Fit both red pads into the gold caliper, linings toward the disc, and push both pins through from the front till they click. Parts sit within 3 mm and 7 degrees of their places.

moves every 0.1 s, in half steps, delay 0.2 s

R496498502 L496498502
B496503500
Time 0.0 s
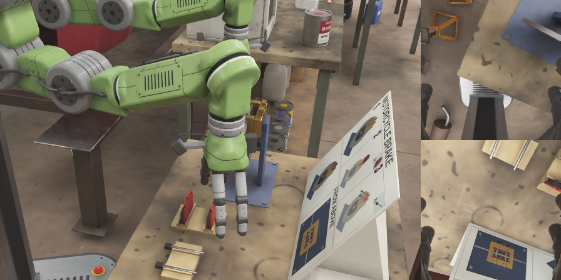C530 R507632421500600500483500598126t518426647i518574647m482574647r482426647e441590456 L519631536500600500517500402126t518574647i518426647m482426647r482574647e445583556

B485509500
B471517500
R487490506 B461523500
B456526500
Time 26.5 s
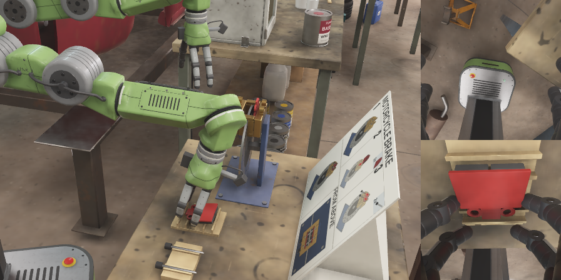C530 R493670464476597507474500403060t518462647i518538647m482531646r482470646e433594473 L494631566500600500532500405126t518574647i518426647m482426647r482574647e418583574

Rt500507499i500489498m500496499r500503499e507488501
R496490502t500508499r500504499
R498482501i500489499
R496478502t500507499i500491499m500499500r500501500
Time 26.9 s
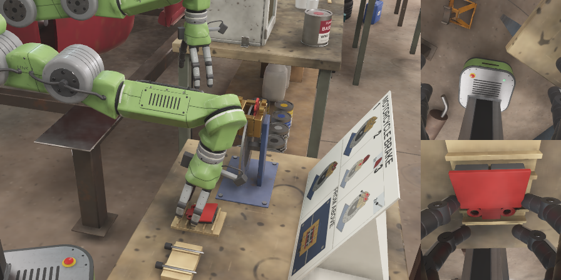C530 R494669464476597507474500403060t518462647i518538647m482529646r482471646e433592473 L494631566500600500532500405126t518574647i518426647m482426647r482574647e418583574

R498474501t500505499i500492499m500502500r500498500
R496476502i500493500m500503501r500496501
R498474501t500504500i500494500m500504501
R498474501
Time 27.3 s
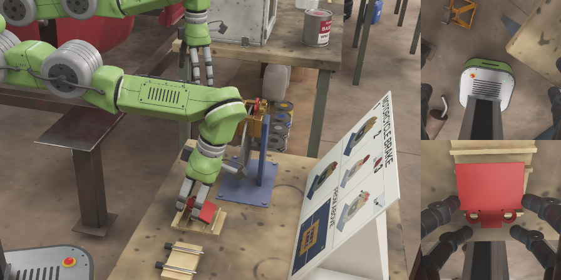C530 R493665464476597507474500403060t518462647i518538647m482530646r482470646e433591474 L494631566500600500532500405126t518574647i518426647m482426647r482574647e418583574

R498476501t500506500i500491499m500499500r500501500
R496476502t500507499i500490498m500497499r500503499
R497476504t500507499i500490498m500495499r500505499
R496478502t500498500i500503501m500505501r500495501
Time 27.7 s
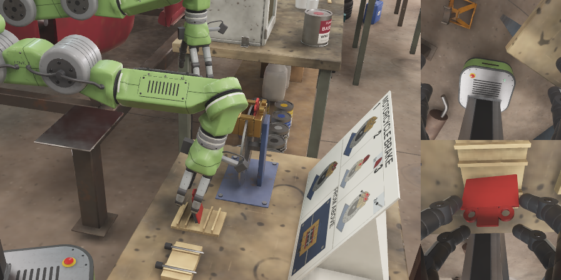C530 R494660464477597507474500403048t518467647i518532646m482530646r482470646e432588474 L494631566500600500532500405126t518574647i518426647m482426647r482574647e418583574

R498482501i500506501m500506501r500494501
R498488501
Rt500498500
hold
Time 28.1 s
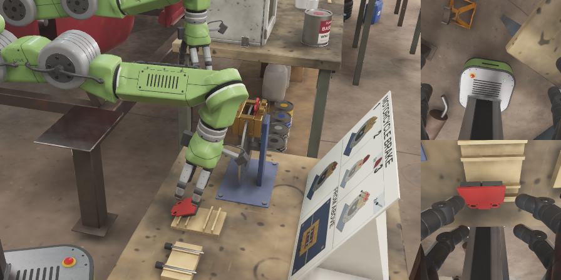C530 R494656464477597506474500403051t518466647i518534647m482534647r482466647e432586474 L494631567500600500532500405126t518574647i518426647m482426647r482574647e418583574

R495500503499500498500t500496500i500503500m500504500r500496500
R488510508498500492500t500491500i500509500m500509500r500491500
R480518514496500487500t500489500i500511500m500512500r500488500
R473524518495500480500i500509500m500509500
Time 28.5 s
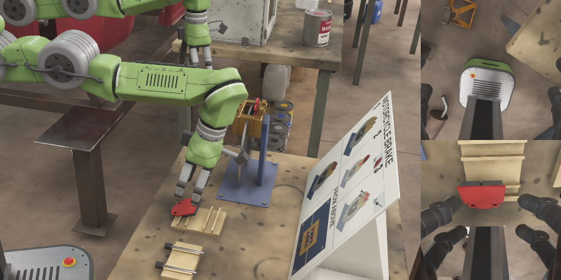C530 R493657464478597506474500403058t518463647i518536647m482537647r482464647e432586474 L494631566500600500532500405126t518574647i518426647m482426647r482574647e418583574

R471528519493500477500
R475528517493502477500
R482526513495500480500
R488528508496500488500
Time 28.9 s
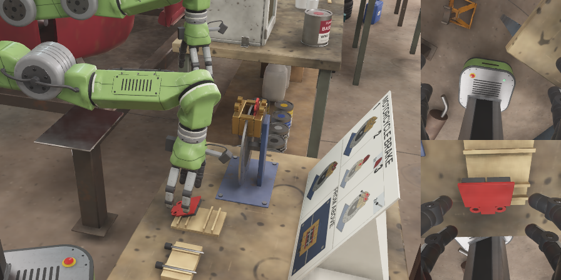C530 R489663468492600502474500403077t518454647i518546647m482547647r482453647e419594477 L493631567500600500532500405126t518574647i518426647m482426647r482574647e418583574

R494526505
R496524502
R498518501
R496510502
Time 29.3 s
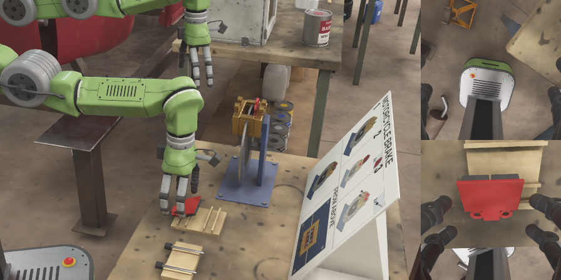C530 R487668469500600500474500404077t518453647i518547647m482547647r482453647e411599479 L494631567500600500532500405126t518574647i518426647m482426647r482574647e418583574

hold
hold
hold
Rt500504500i500496500m500496500r500504500
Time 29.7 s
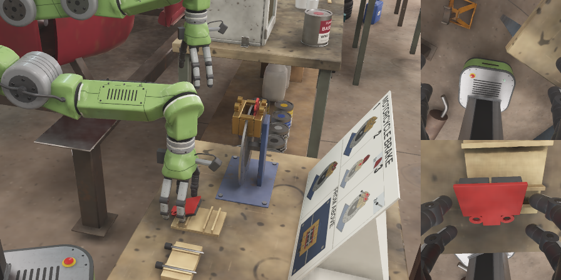C530 R487670469500600500474500404077t518453647i518547647m482547647r482453647e411600479 L494631567500600500532500405126t518574647i518426647m482426647r482574647e418583574

Rt500510500i500490500m500491500r500509500
Rt500512500i500488500m500488500r500512500
Rt500511500i500488500m500488500r500512500
Rt500501500i500496500m500497500r500503500
Rt500507498i500487498m500491498r500509498
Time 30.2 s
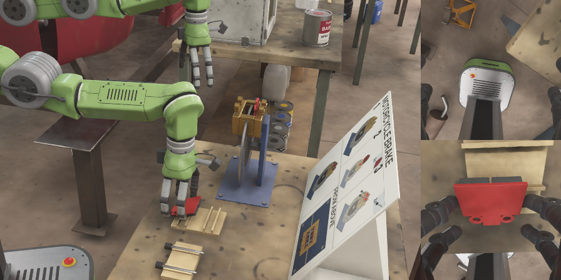C530 R487671469500600500474500404062t518462647i518539647m482539647r482461647e411600479 L494631567500600500532500405126t518574647i518426647m482426647r482574647e418583574

Rt500514497i500478495m500483496r500517496
Rt500516496i500476494m500482495r500518495
Rt500521495i500471493m500483495r500517495
Rm500490497r500510497
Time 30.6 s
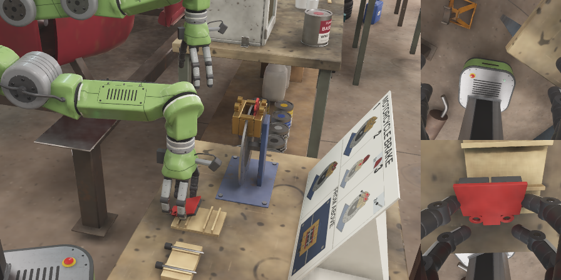C530 R487671469500600500474500404059t518463646i518538647m482527645r482473645e411600479 L494631566500600500532500405126t518574647i518426647m482426647r482574647e418583574

Rt500521496m500496500r500504500
Rt500519496i500474494m500501501r500499501
Rt500517497i500476495m500505502r500495502
Rt500515498i500479497m500507503r500493503
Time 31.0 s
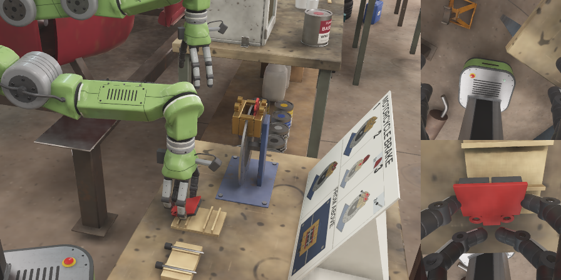C530 R487671469500600500474500404058t518464646i518538646m482512641r482488641e411600479 L494631567500600500532500405126t518574647i518426647m482426647r482574647e418583574

Rt500513498i500481497m500507502r500493502
hold
hold
R497486499t500515498i500478496m500498500r500502500
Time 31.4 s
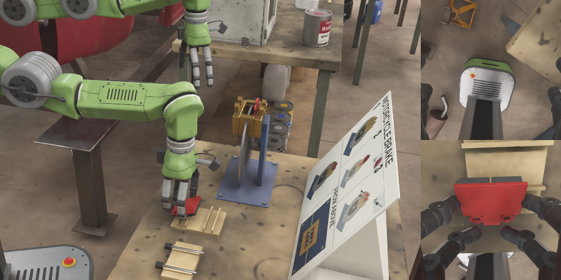C530 R487670469500600500474500404059t518464647i518538647m482519644r482481644e411600479 L494631567500600500532500405126t518574647i518426647m482426647r482574647e418583574

R497474499499498498500t500517497i500475495m500495499r500505499
R500468500500488496500t500518496i500474494m500494498r500506498
R502470499499474494500t500517497i500476495m500497499r500502499
R505478497495458489500t500515497i500478496m500502500r500498500
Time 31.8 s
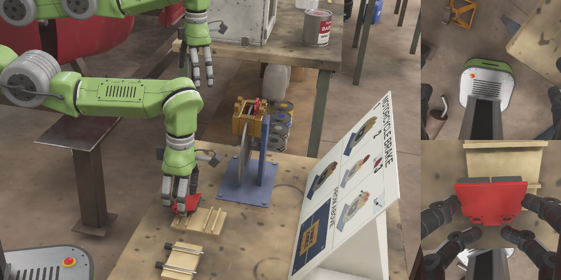C530 R487667469501600500477500403058t518464647i518538647m482516643r482484643e410599479 L494631566500600500532500405126t518574647i518426647m482426647r482574647e418583574

R505488497493446486500t500513498i500480497m500505502r500495502
R504494496491440487500t500512498i500481497m500506502r500494502
R506494495488438486500
R506496495486438485500m500502500r500498500
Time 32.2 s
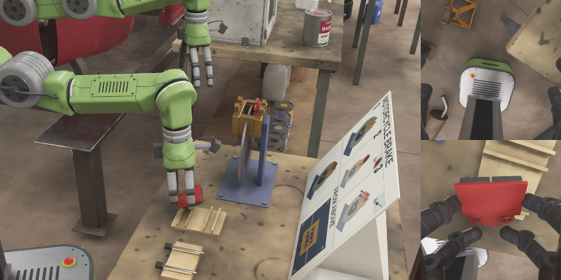C530 R489664468510599497515496401059t518464647i518538647m482519644r482481644e405601480 L494631567500600500532500405126t518574647i518426647m482426647r482574647e418583574

R507496496485438487500t500514497i500479496m500498499r500502499
R505496497483438488500t500516497i500476496m500496499r500505499
R507496496482440487500t500517496i500475494m500495498r500506498
R504498496480440487500i500475495m500496499
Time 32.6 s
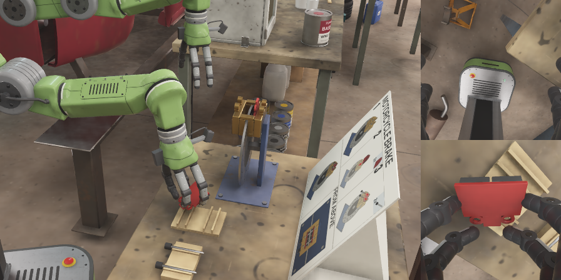C530 R491663467522597494557482420058t518464647i518538647m482519644r482481644e400605480 L494631567500600500532500405126t518574647i518426647m482426647r482574647e418583574

R506496495476440487500t500516497i500477495m500499500r500501500
R506498495474442488500t500514497i500478496m500502501r500497501
R507496496475442490500i500480496m500504501r500496501
R504496496473442491500t500513498i500481497m500504501r500496501
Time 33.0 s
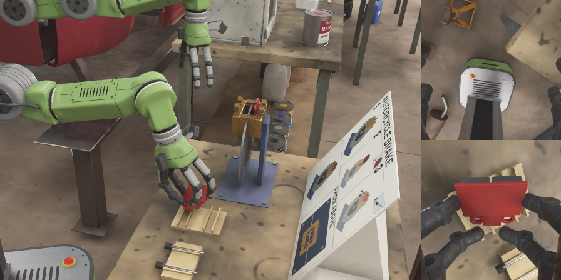C530 R493663465534593491583465456058t518464647i518538647m482516643r482484643e395609481 L494631567500600500532500405126t518574647i518426647m482426647r482574647e418583574

R506496495471442490500r500497501
R506496495469444491500i500479496m500501500r500499500
R507498496467446492500t500516497i500477495m500497499r500503499
R507496496466446490500i500476495m500496499r500504499
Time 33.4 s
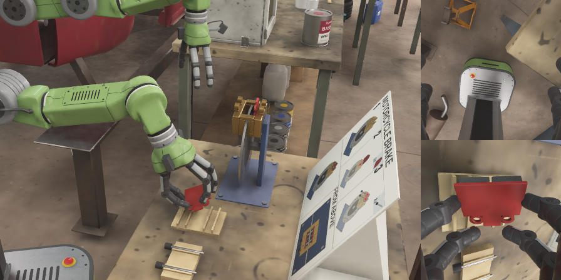C530 R496663464545589488589455504059t518463647i518538647m482520644r482480644e391612482 L494631567500600500532500405126t518574647i518426647m482426647r482574647e418583574

R506496495464446491500t500517497i500475495m500496499r500504499
R504498496462448492500i500476495
R505498497461450493500t500516497i500478496m500501500r500499500
R507496496459450494500t500515497i500479496m500502501r500497501
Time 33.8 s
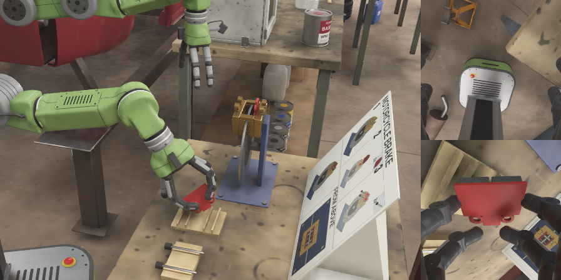C530 R498662463556582486576457550058t518464647i518538647m482516643r482484643e386615482 L494631567500600500532500405126t518574647i518426647m482426647r482574647e418583574

R506496495457452495500t500514497i500480496m500504501r500496501
R506498495454454494500
R507500496454454494500
R507504496458458496500t500515497i500479496m500499500r500501500
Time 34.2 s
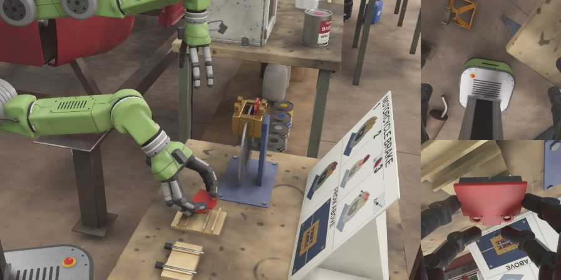C530 R500662462564575483553473580059t518463647i518538647m482519644r482481644e384617483 L494631567500600500532500405126t518574647i518426647m482426647r482574647e418583574

R504508496464466495500t500517497i500476495m500496499r500503499
R501514497479480497500r500504499
R498518501
R498518501t500516497i500478496m500501500r500500501
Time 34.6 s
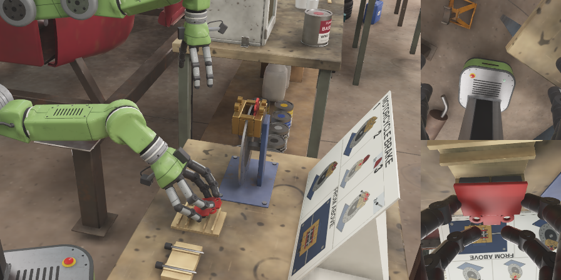C530 R502664460571568481527498596058t519464647i518538647m482517643r482482643e381619483 L494631567500600500532500405126t518574647i518426647m482426647r482574647e418583574

R498514501t500515497i500479496m500502501r500498501
R498508501t500514497i500480496m500503501r500496501
Rt500513498i500481497m500503501
Rm500503501
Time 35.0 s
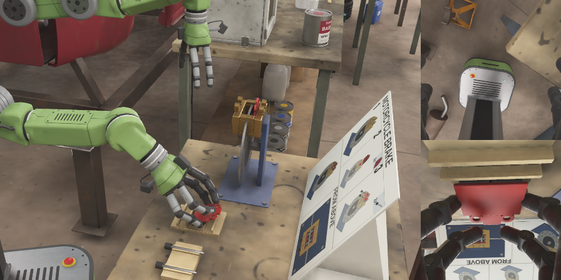C530 R502667460571568481526499597058t519464647i518538647m482518644r482482644e381620483 L494631567500600500532500405126t518574647i518426647m482426647r482574647e418583574

Rm500501500
Rt500515497i500479496m500499499r500501499
Ri500477495m500497499r500503499
Rt500508499i500488499m500499500r500501500
Rt500499500i500500501m500501501r500499501
Ri500501500m500503501r500497501
Rt500499500i500501500m500504501r500497501
Rt500498500i500502499m500504500r500496500
Rt500497500i500503500m500504500r500496500
